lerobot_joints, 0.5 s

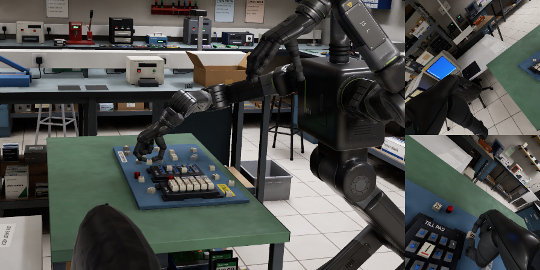R joints 71 34 -71 95 37 -81 66, 584 -156 36, 0 0 -100, 99 -17 0, 5, tips 18 32 107, 18 60 108, 7 44 67, -9 40 59, -21 39 54. L joints 124 71 -67 90 88 -106 18, 419 443 412, 0 0 -100, -100 0 0, 96, tips 15 12 123, 21 -106 124, 4 -106 125, -13 -107 122, -28 -104 102. Torso joints 250. Base. Camera 909 1575 589, -27 -93 -25, -96 27 4
{"right_j1.pos": 71.0, "right_j2.pos": 34.5, "right_j3.pos": -70.6, "right_j4.pos": 95.0, "right_j5.pos": 37.3, "right_j6.pos": -81.4, "right_j7.pos": 66.2, "right_grip.pos": 5, "right_thumb_x.pos": 17.8, "right_thumb_y.pos": 32.2, "right_thumb_z.pos": 106.6, "right_index_x.pos": 18.1, "right_index_y.pos": 60.0, "right_index_z.pos": 108.0, "right_middle_x.pos": 6.7, "right_middle_y.pos": 43.5, "right_middle_z.pos": 66.8, "right_ring_x.pos": -9.4, "right_ring_y.pos": 40.0, "right_ring_z.pos": 59.3, "right_little_x.pos": -20.8, "right_little_y.pos": 39.3, "right_little_z.pos": 53.7, "left_j1.pos": 123.9, "left_j2.pos": 71.3, "left_j3.pos": -67.3, "left_j4.pos": 90.2, "left_j5.pos": 87.5, "left_j6.pos": -105.6, "left_j7.pos": 18.1, "left_grip.pos": 100, "left_thumb_x.pos": 15.1, "left_thumb_y.pos": 12.0, "left_thumb_z.pos": 123.1, "left_index_x.pos": 21.1, "left_index_y.pos": -105.7, "left_index_z.pos": 124.2, "left_middle_x.pos": 4.0, "left_middle_y.pos": -106.2, "left_middle_z.pos": 125.3, "left_ring_x.pos": -12.5, "left_ring_y.pos": -106.9, "left_ring_z.pos": 121.5, "left_little_x.pos": -28.1, "left_little_y.pos": -104.4, "left_little_z.pos": 102.2, "t1.pos": 250.1, "forward.pos": 0.0, "left.pos": 0.0, "turn_left.pos": 0.0}

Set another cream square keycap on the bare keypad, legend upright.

{"right_j1.pos": 72.8, "right_j2.pos": 39.8, "right_j3.pos": -69.3, "right_j4.pos": 95.1, "right_j5.pos": 70.3, "right_j6.pos": -60.9, "right_j7.pos": 5.8, "right_grip.pos": 0, "right_thumb_x.pos": 17.8, "right_thumb_y.pos": 37.7, "right_thumb_z.pos": 103.7, "right_index_x.pos": 19.2, "right_index_y.pos": 53.8, "right_index_z.pos": 105.1, "right_middle_x.pos": 6.7, "right_middle_y.pos": 44.0, "right_middle_z.pos": 63.6, "right_ring_x.pos": -9.9, "right_ring_y.pos": 41.4, "right_ring_z.pos": 56.6, "right_little_x.pos": -20.6, "right_little_y.pos": 40.3, "right_little_z.pos": 52.1, "left_j1.pos": 123.9, "left_j2.pos": 71.3, "left_j3.pos": -67.4, "left_j4.pos": 90.0, "left_j5.pos": 87.5, "left_j6.pos": -105.5, "left_j7.pos": 18.0, "left_grip.pos": 100, "left_thumb_x.pos": 15.1, "left_thumb_y.pos": 12.0, "left_thumb_z.pos": 123.1, "left_index_x.pos": 21.1, "left_index_y.pos": -105.6, "left_index_z.pos": 124.2, "left_middle_x.pos": 4.0, "left_middle_y.pos": -106.2, "left_middle_z.pos": 125.3, "left_ring_x.pos": -12.5, "left_ring_y.pos": -106.9, "left_ring_z.pos": 121.5, "left_little_x.pos": -28.1, "left_little_y.pos": -104.4, "left_little_z.pos": 102.2, "t1.pos": 250.0, "forward.pos": -0.1, "left.pos": 0.0, "turn_left.pos": 0.0}
